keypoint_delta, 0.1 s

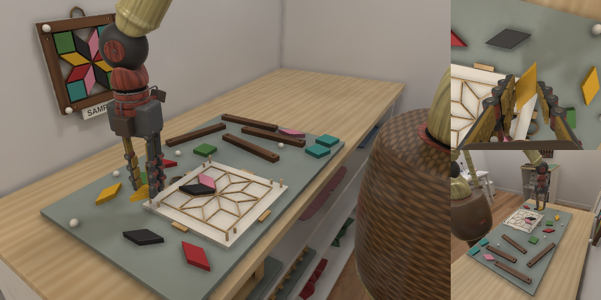R -180 380 590, -1 100 0, -93 -1 36, 33. Base. Camera 477, -2 46 89, 100 4 0

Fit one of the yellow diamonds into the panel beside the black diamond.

R554501513471499509535500491 B500500500
